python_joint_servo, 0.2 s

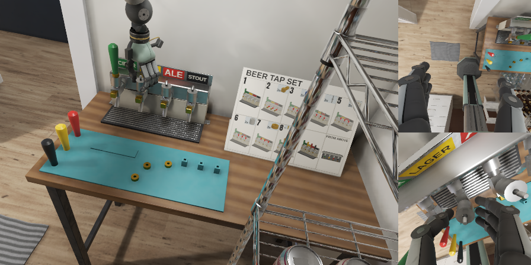R joints 94 25 -126 62 -61 18 -114, 648 -274 179, -1 0 -100, -42 -91 0, 41, tips 0 -30 145, 23 28 146, 0 29 147, -23 28 147. L joints 143 19 -128 93 -72 48 -115, 537 145 543, 0 0 -100, 0 -100 0, 126, tips 0 76 145, 23 -74 147, 0 -74 147, -23 -74 147. Torso joints 898. Base. Camera -111 -552 671, 75 5 -66, 17 -98 12
right.servo_j([1.636, 0.436, -2.193, 1.083, -1.060, 0.321, -1.994])
right.gripper.move(0.041)
right.move_thumb(0.000, -0.030, 0.145)
right.move_index(0.023, 0.028, 0.146)
right.move_middle(0.000, 0.029, 0.147)
right.move_ring(-0.023, 0.028, 0.147)
left.servo_j([2.497, 0.333, -2.230, 1.629, -1.258, 0.838, -2.008])
left.gripper.move(0.126)
left.move_thumb(0.000, 0.076, 0.145)
left.move_index(0.023, -0.074, 0.147)
left.move_middle(0.000, -0.074, 0.147)
left.move_ring(-0.023, -0.074, 0.147)
torso.move(0.898)
base.move(0.000, 0.000, 0.000)

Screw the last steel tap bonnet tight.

right.servo_j([1.651, 0.432, -2.224, 1.098, -1.040, 0.333, -2.312])
right.move_ring(-0.023, 0.029, 0.147)
left.servo_j([2.498, 0.334, -2.230, 1.630, -1.258, 0.838, -2.008])
